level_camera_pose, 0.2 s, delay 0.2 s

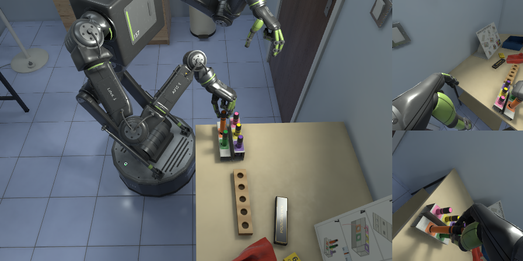R 75 826 657, -4 91 -42, 100 0 -8, 6, tips 15 32 124, 15 61 125, 7 45 62, -10 43 56, -22 42 51. L 212 691 850, -21 90 -38, -88 0 47, 88, tips 15 5 124, 24 -98 125, 6 -98 125, -9 -40 66, -21 -39 60. Base. Camera 967, -2 81 58, 100 3 0
R519706414496591458600500492006t500500500i500500500m500500500r500500500l500500500 L553673463479590462412500547088t500500500i500500500m500500500r500500500l500500500 B500500500

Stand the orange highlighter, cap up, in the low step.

R520710413496591458600500492000t502512496i502489496l501499501 L553673463480590462412500547088i500501500
